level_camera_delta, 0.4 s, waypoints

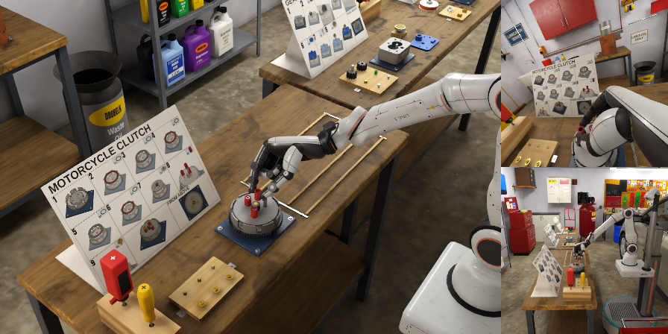R 28 967 1056, -52 62 -59, -75 0 66, 3, tips 21 49 177, 23 84 179, 9 62 99, -14 58 88, -30 56 80. Base. Camera 1108, 0 65 76, 100 0 0

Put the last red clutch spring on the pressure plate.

R519517524500503500498t500504499i500496499m500500500r500500500l501500500 B500500500
